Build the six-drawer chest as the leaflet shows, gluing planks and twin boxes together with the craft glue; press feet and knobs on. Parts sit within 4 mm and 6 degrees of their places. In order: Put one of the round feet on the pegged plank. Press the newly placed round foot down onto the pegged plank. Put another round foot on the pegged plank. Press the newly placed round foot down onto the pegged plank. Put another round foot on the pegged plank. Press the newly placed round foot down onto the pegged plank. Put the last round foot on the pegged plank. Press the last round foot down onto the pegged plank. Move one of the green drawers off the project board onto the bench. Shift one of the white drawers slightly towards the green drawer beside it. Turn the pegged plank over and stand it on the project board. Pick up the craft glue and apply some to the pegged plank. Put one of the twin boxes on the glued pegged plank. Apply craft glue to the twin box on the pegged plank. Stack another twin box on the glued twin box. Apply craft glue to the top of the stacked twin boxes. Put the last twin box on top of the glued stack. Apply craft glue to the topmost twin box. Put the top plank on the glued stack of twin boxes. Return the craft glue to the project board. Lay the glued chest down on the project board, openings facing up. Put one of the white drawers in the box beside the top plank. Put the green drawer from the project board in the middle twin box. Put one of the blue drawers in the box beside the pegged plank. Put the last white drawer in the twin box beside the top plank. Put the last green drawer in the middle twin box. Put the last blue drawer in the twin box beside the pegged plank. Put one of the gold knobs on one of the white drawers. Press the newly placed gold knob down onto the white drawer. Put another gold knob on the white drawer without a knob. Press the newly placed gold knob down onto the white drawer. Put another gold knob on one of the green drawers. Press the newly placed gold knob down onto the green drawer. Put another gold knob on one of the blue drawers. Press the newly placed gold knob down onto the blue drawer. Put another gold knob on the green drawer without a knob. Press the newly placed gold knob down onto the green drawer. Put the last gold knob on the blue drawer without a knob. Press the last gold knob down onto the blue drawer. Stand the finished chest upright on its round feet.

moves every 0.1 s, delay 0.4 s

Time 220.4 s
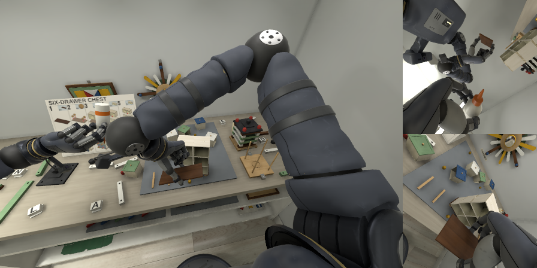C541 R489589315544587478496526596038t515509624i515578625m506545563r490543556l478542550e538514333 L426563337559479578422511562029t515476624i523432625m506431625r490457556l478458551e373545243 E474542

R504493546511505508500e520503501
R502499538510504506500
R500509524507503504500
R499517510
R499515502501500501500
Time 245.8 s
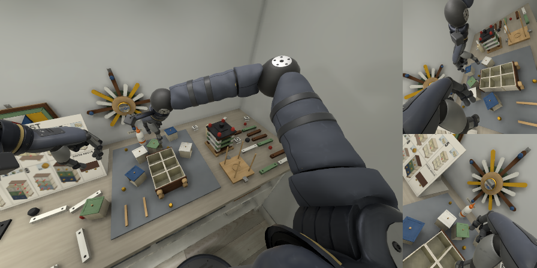C541 R452596360500600500429500570046t516505624i515588626m506544575r490540567l478539560e551527340 L423573311495600507454503411023t515473624i524434626m507434625r490460566l479460559e375519221 E474542

R476515507 L483477479498491498500
R487507505 L492487489
L498495497
hold
R501500500500501500500 L500500500499499500500
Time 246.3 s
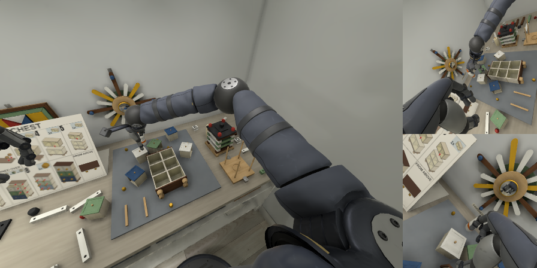C541 R430610365499600501434499575046t516505624i515588626m506544575r490540567l478539560e525539338 L410555294500600502478502402023t515473624i524434626m507434625r490460566l479460559e373527199 E474542

hold
L500500500500500500500
R500500500
R500508500
R500518500
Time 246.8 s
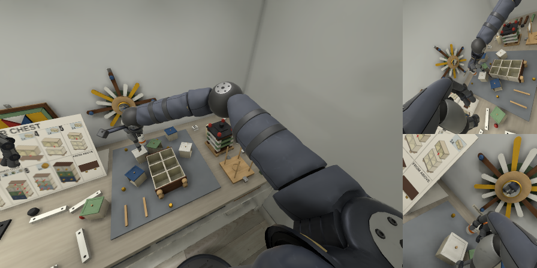C541 R427612366499600501436498577046t516505624i515588626m506544575r490540567l478539560e521541337 L407552291500600500483500402023t515473624i524434626m507434625r490460566l479460559e373528197 E474542

R499524500
R499523501
R500520500
R500516500e496508499
R500510500e497504499
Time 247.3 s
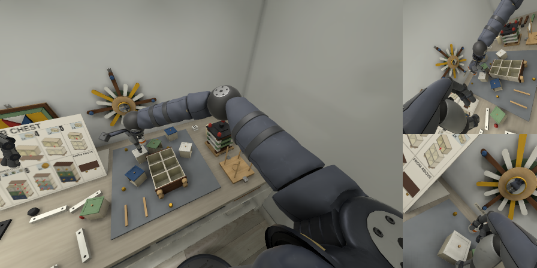C541 R426616366499600501436498577046t516505624i515588626m506544575r490540567l478539560e520543337 L407552291500600500482500402023t515473624i524434626m507434625r490460566l479460559e373528197 E474542

Re500502500
Le499503502
Rt500501500i500499500e500500500
Rt500504500i500496500
hold
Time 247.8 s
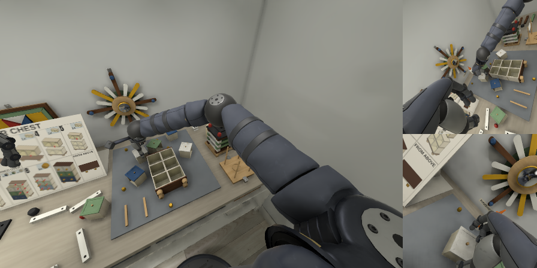C541 R426625367499600501436498577046t516505624i515588626m506544575r490540567l478539560e518549336 L407552291500600500482500402023t515473624i524434626m507434625r490460566l479460559e373528197 E474542

R501501500t500504500i500496500
Rt499504500i499496500
Rt499504500i499496500
R500500500t500504500i500496500
Rt500500499i501499500
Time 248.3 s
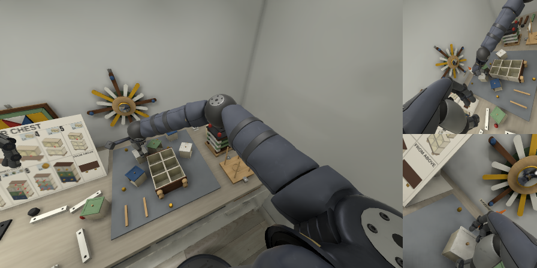C541 R426625367499600501436498577041t516508624i515585626m506544575r490540567l478539560e518550336 L407552291500600500482500402023t515473624i524434626m507434625r490460566l479460559e372529197 E474542

Rt501505500i501495500m500500499r500500498l501500499
Rt501510499i501490499m500500497r500500497l501500497
Rt501513499i501487498r500500497
Rt500512499m500500497r500500497l501500497
Rt500514499i501486499m500500497r500500497
Ri501487499m500500497r500500497l501500498
Rm500500497r500500497l500500498
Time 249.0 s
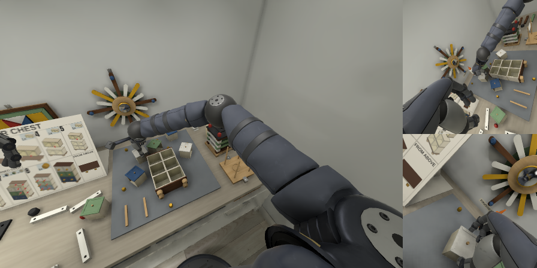C541 R426626367499600501436498577035t515512624i515581626m506544573r490540565l479539559e518550336 L407552291500600500482500402023t515473624i524434626m507434625r490460566l479460559e372529197 E474542

R500499500
R499491500501499500500m500500497r500501497l500500498
R497480501501497501500
R491474502502493502500m500500497r500501498l500501498
R484474504504488503500e498491498
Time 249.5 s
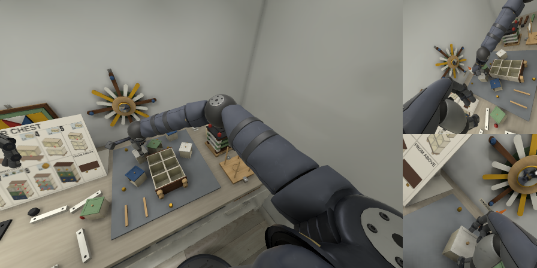C541 R426626367499600501436498577035t515512624i515580626m506544569r490540561l479539555e518550336 L407552291500600500482500402023t515473624i524434626m507434625r490460566l479460559e372529197 E474542

R479473506506483504500t502514498m500501498r499501498e495494498
R475470508507479506500e496499499
R478468507507480507500m500501498r499501499l500501499e500499500
R486468506506484506500e503498501
R494466505505489505500e507492502
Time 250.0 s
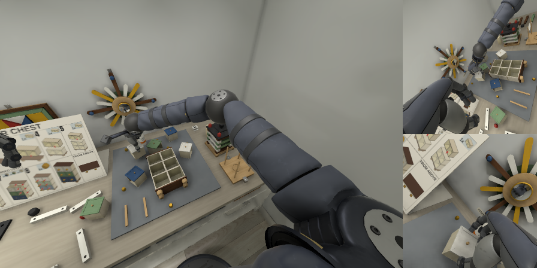C541 R423617367497600503430495571035t515512624i515580626m506544565r490541558l479540552e518546336 L407552291500600500482500402023t515473624i524434626m507434625r490460566l479460559e372529197 E474542

R500467504505493504500
R509470500504500502500
R517475496502507501500
R525484490501513500500
R530493486500517498500
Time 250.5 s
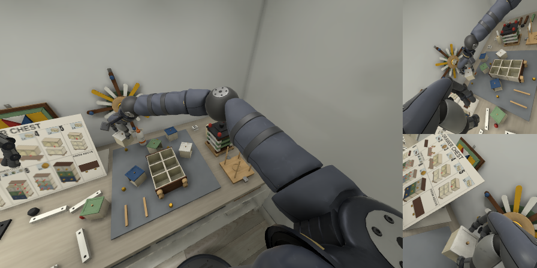C541 R412598372484598513412480542035t516513624i515580626m506545562r490542556l478541551e519543336 L407552291500600500482500402023t515473624i524434626m507434625r490460566l479460559e372528197 E474542

R533503483500520497500
R535512481499522496500e510486499
R537521478499523496500e506491499
R539528475499523495500e501495499
R536530476498521495500e497500499
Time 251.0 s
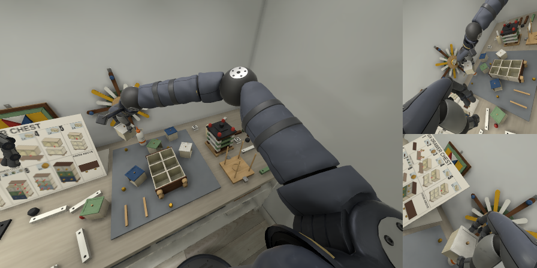C541 R422588368485597519419477554035t516513624i515580626m506545562r490542556l478541551e528531337 L407552291500600500482500402023t515473624i524434626m507434625r490460566l479460559e372528197 E474542

R529530481498517496500t500514499i501486498r500501499
R518528488499511497500
R508524494
R502515498
R501506500500501499500
